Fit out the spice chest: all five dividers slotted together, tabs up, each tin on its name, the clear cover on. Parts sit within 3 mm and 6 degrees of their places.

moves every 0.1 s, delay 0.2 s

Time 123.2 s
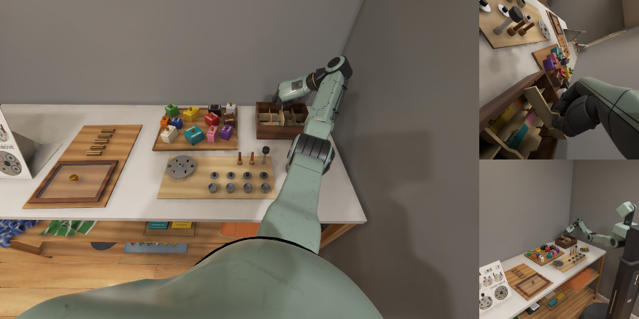C552 R550627424492587549400494495000t519547648i530565650m508564649r487543577e548597327 E520552

R500503500
R500506500
R500511500
R500515500
R500518500
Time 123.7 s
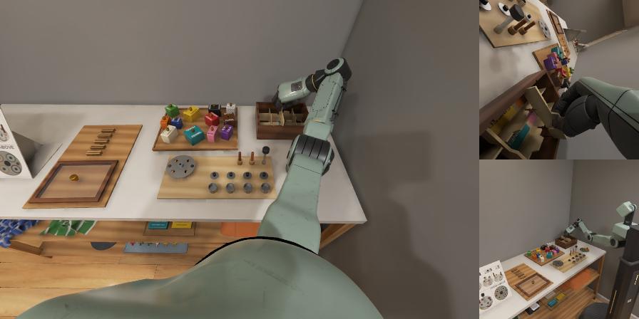C552 R550630424492587549400494495000t519547648i530565650m508564649r487543577e548598327 E520552

R500517500
R500517500
R501516500
R501513500
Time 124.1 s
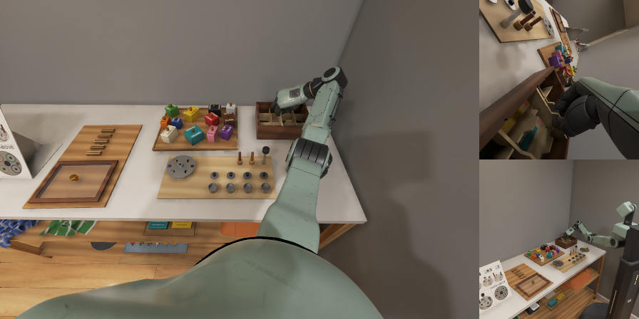C552 R550637424492587549400494495000t519547648i530565650m508564649r487543577e548601326 E520552

R500510500
R500507500500500500500
R500504500
hold
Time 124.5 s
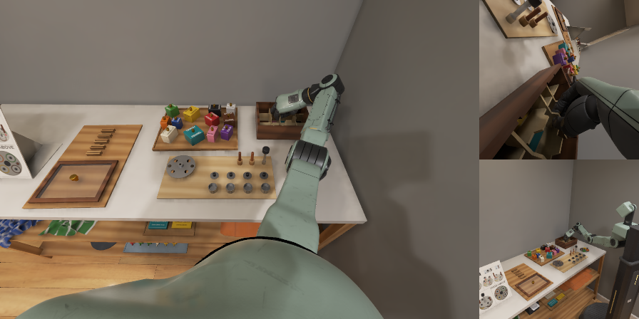C552 R550643424492587549400494495000t519547648i530565650m508564649r487543577e548602325 E520552

hold
R500501500t502513495i499493497m500494497r500499501
Rt501500500i500499500m500499500r500500501
R500500500t500499500i500501500m500501500r500500499
R500498500r500501499
R500495500t500500499i500501500m500501500
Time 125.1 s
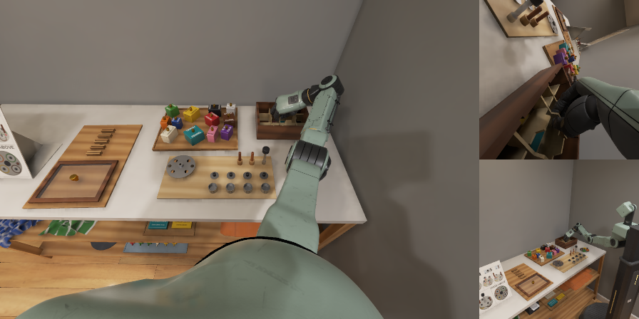C552 R550643424492587549400494495001t519545648i531566650m508565650r487543577e548602325 E520552

R500491500i500501500m500501500
R500484500t500496500i500505500m500505500
R500475500t500493501i500507500m500507500r500502502
R500466500r500503502
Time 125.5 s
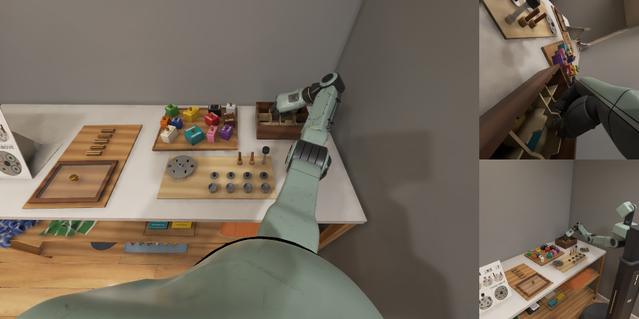C552 R550639424492587549400494495004t519544648i531568650m508568650r487544577e548601326 E520552

R500461500t500497501i500503500r500504502
R500464500
R500472500r500502501
R500485500
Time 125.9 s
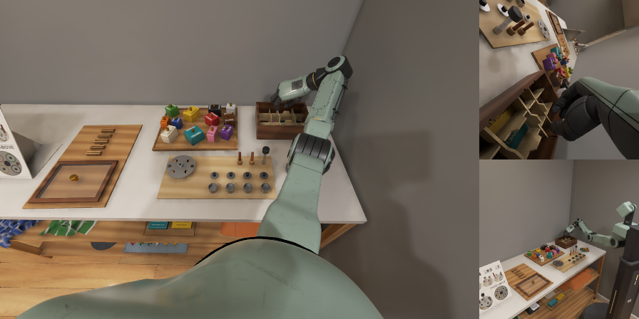C552 R550621424492587549400494495016t519538649i531574650m508573650r487548579e549595327 E520552

hold
hold
hold
Rt500495501i500508502m500496497
Rt500479503i498524504m499484483
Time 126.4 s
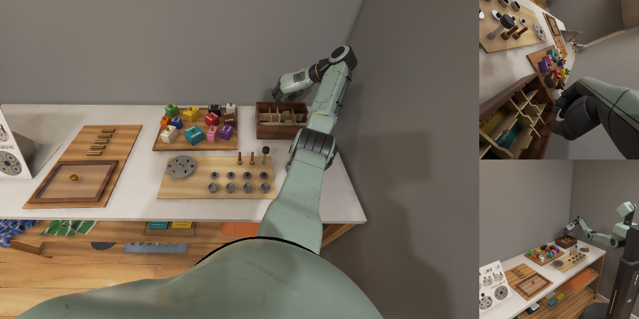C552 R550619424492587549400494495016t519539649i531574650m508573650r487548580e549593328 E520552

Rt500462501i497538501m499477460
Rt501459498i493540496m500484450
Rt501468496i494528495m501496461
Ri492514496m501502480
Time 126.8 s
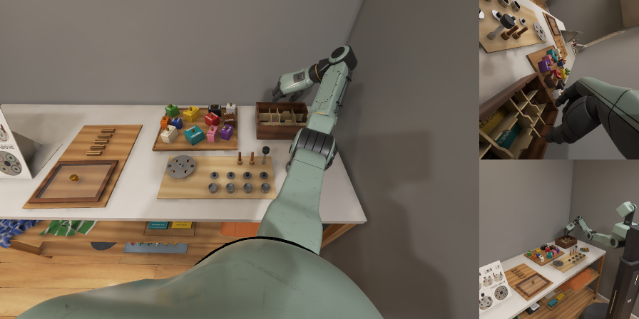C552 R550619424492587549400494495057t519504651i527611652m507550610r487548580e549593328 E520552

Rt500493498
hold
hold
R489500500499501500500t500504501i500494502
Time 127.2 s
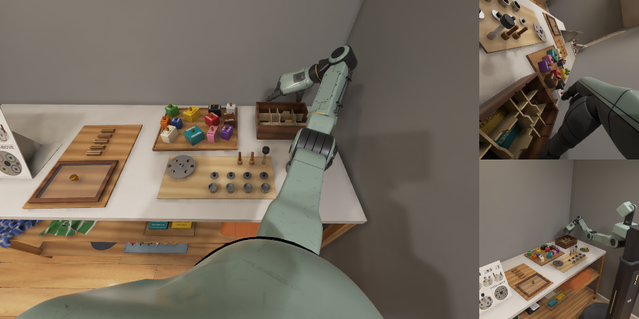C552 R550619424492587549400494495082t520488647i519625648m508552590r487548580e549593328 E520552

R478500500498503500500t499509501i500491501
R467501500497505500500t499512501i500489501
R459501501495507500500t500512500i500490500
R454502501494509500500t500511500i500490500
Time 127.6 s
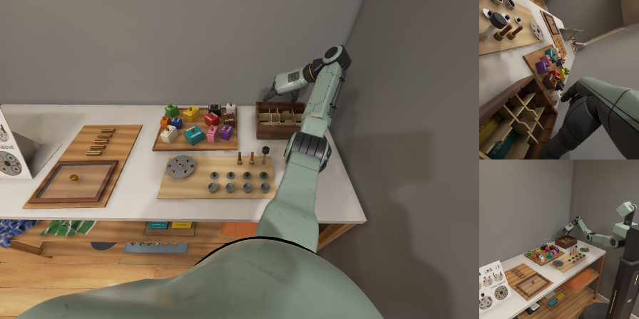C552 R539619424495588546400494501066t519498649i519614650m508552590r487548580e544599328 E520552

R452502500493511500500t500510500i500489500
R451502500492512500500t500511500i500489500
R451501501492512501500t500511500i500489500
R451501501492513502500t500511500i500490500
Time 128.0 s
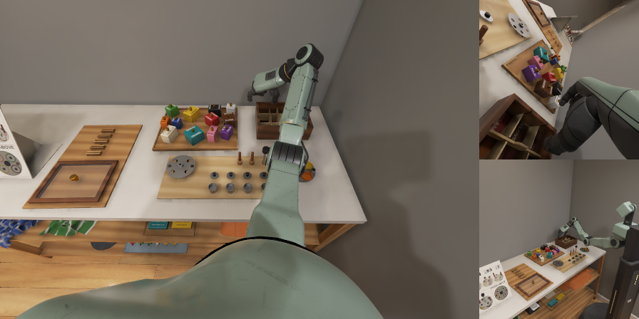C552 R518621424502593536402495519046t519511649i519600650m508552590r487548580e531608329 E520552

R451501501491514502500t500510500i500489500
R451502501491515502500t500509500i500489500
R451501502491515503500t500509500i501489500
R452501502491515504500t500509500i500495500
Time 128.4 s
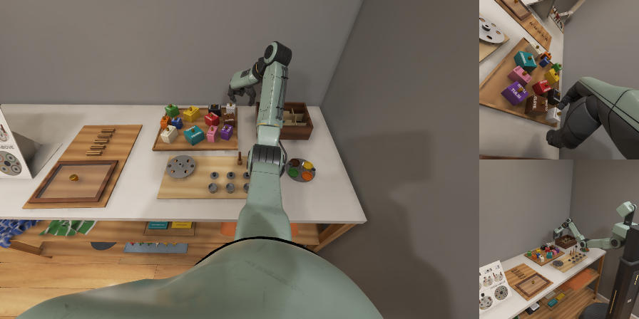C552 R499621424506597524408496538029t519522649i520589650m508552590r487548580e517610331 E520552

R452501501491515504500t500509500i500495500
R452502501492515505500t500500499i500496499
R452502501493515505500t501508498i502486497m500500497r500500498
R453502501493514506500t500501500i500498500m500501500r499500500
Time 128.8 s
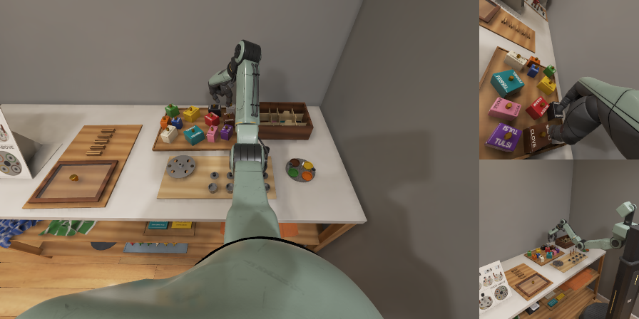C552 R477622424504600509419498559016t519531649i520581650m508552590r487548580e504609332 E520552

R453501500493513506500t500503500i500498500
R453502500494513506500t501512497i501490497m500500498r500500498
R453502500495513506500t500500501i500502501m500500501r500500501
R453502501496512505500t500504500i500497500m500500499r501500500
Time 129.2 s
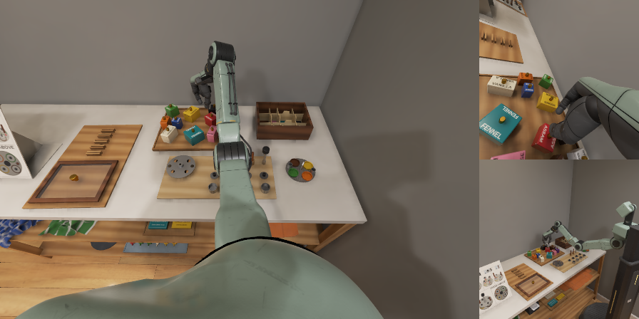C552 R453623424495600496436499577003t520539647i522570648m508553588r486548578e493608332 E520552

R454502501496510505500t499493502i499509502m500500502r500500502
R461510500497508505500
R472518499498506504500i499505501
R485521499499504502500
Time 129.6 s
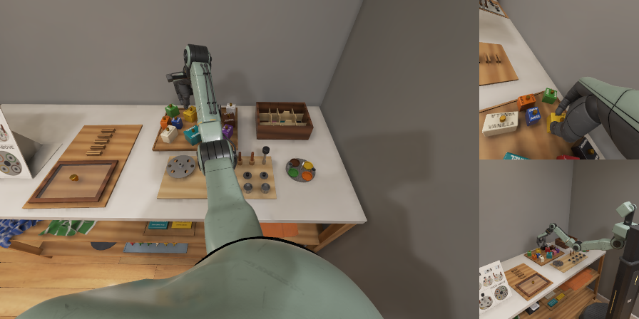C552 R436625424487599492447500585011t520535648i521577650m508553589r487548580e483606330 E520552

R495518500500502501500
R499510500
hold
hold
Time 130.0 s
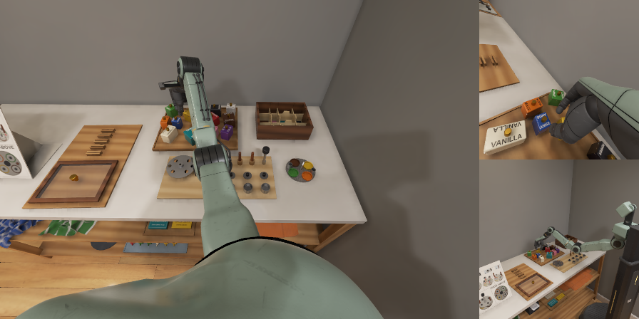C552 R432633424485598491450500587013t519533649i520579650m508552590r486548580e481609328 E520552

R494506495500504500500t500502500i500498500
R489512491500508500500t500505500i500494500
R489513492t500505500i501494500
R492510495t500505500i501494500
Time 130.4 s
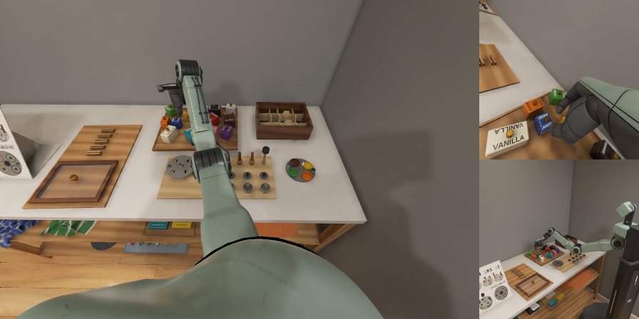C552 R429635422484598492455500589010t519535649i520577650m508552590r486548580e479613326 E520552

R497507498t500504500i501494500
R500504500t500504500i500494500
Rt500504500i501494500
R500501500t500502499i500496499
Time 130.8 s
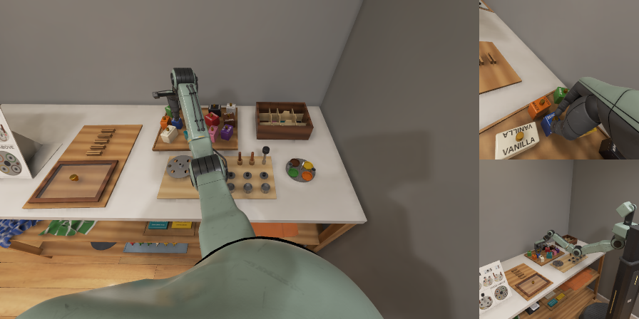C552 R427639421485599493456500590002t520540649i521570651m508552590r486548580e478615324 E520552

Rt501509497i502490496m500500497r500500498
Rt502515495i503484494m500499496r500500496
Rt502518494i503483493
Ri503483493m500500496r500500496
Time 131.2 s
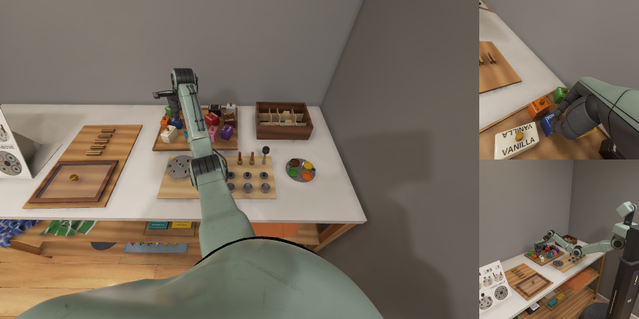C552 R427639421484599493456500590000t520542648i522568650m508552587r486548577e478615324 E520552

Rm500500496r500500497
Rm500500496r500500497
Ri502483494m500500496r500501497
hold
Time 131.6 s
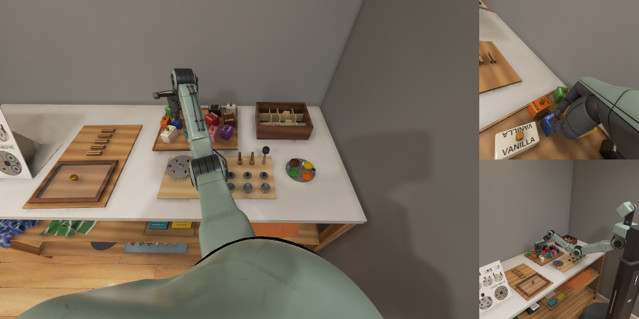C552 R427639421485599492456500590000t520542648i523568650m508552582r486549573e478616324 E520552

Rm500500497r500498501
Rr500498501
R500500500r500498501
Rr500498501
hold
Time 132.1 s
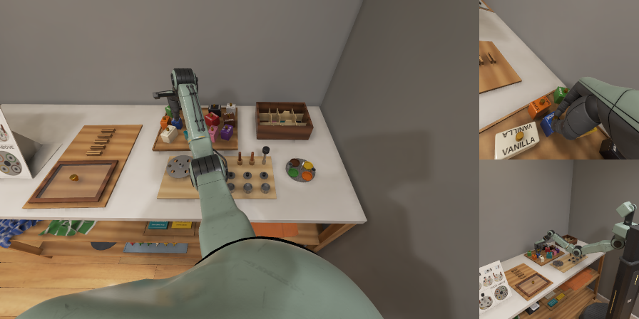C552 R427639421485599493456500590000t519542648i522568650m508552579r487546574e478615324 E520552

Rr500498502
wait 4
R500485500
R500469500
R500453500
R503445500500501500500
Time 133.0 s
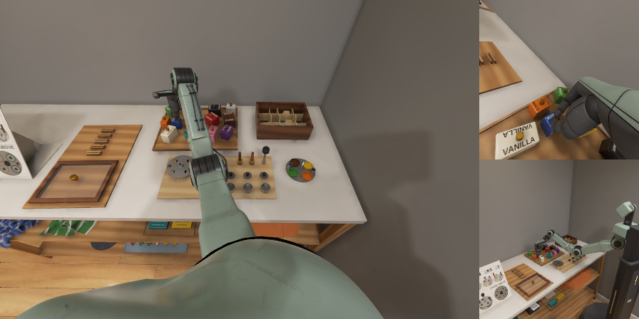C552 R427634421484598493456500590000t519542648i522568650m508552578r487545575e478613325 E520552

R516448502500506500500
R532460504500512500500
R548479507500516500500
R558494509499518500500
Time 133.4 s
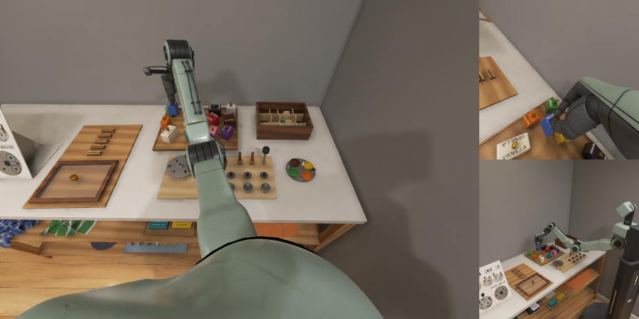C552 R434611422484599495465499594000t519542648i522568650m508552578r487545575e479604330 E520552

R562502509499521500500
R562502509500523500500
R562502508500524499500
R562501509500525499500
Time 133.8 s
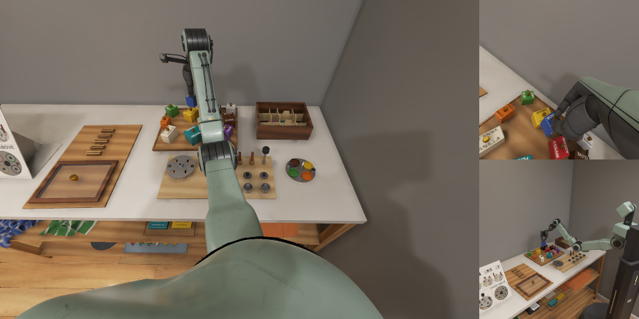C552 R457610425482598499491499600000t519542648i522568650m508552578r487545575e489609330 E520552

R561502509499527499500
R561502509499527499500
R561501509500526499500
R562501509500526499500
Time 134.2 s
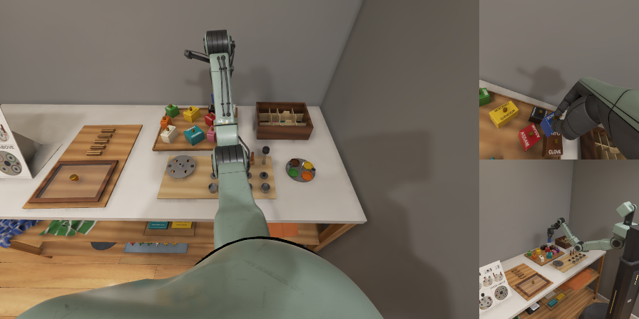C552 R488610430483598506535500594000t519542648i522568650m508552578r487545575e497610331 E520552

R562502509500526499500
R561502510500525499500
R561501510500523499500
R561501509500520499500
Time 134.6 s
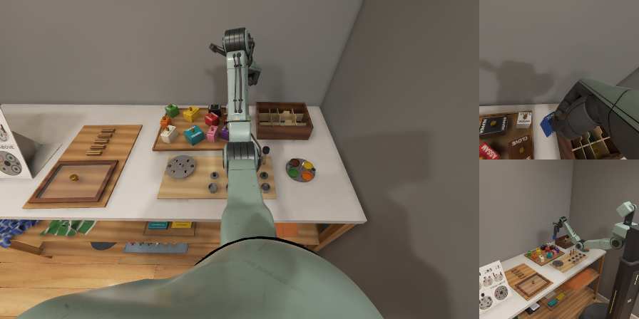C552 R512611433486598511565501576000t519542648i522568650m508552578r487545575e505606333 E520552

R559503509500517499500
R553507508500515499500
R535514505501510499500
R517520503501505499500
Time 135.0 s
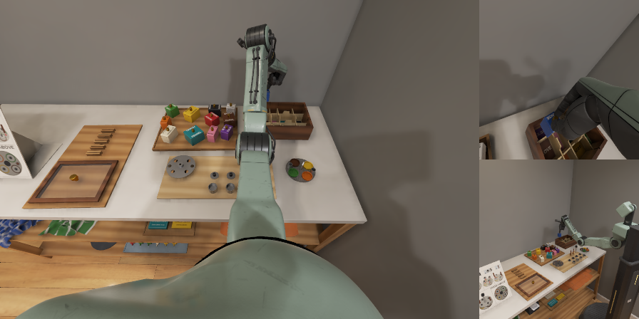C552 R538612438490599514584501554000t519542648i522568650m508552578r487545575e515599336 E520552

R505515502
hold
hold
hold
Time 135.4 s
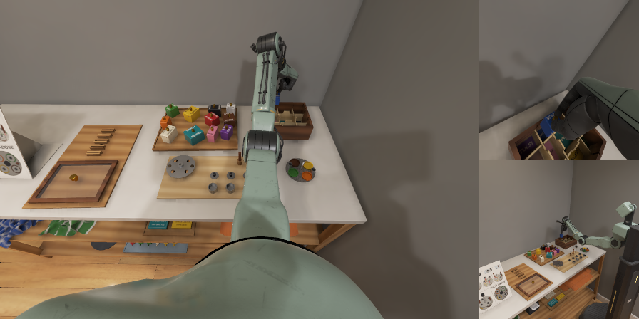C552 R546618439492598515588500548000t519542648i522568650m508552578r487545575e517600335 E520552

R501501497500499500500
R502502496500498501500
R502503497500498501500
R501504499
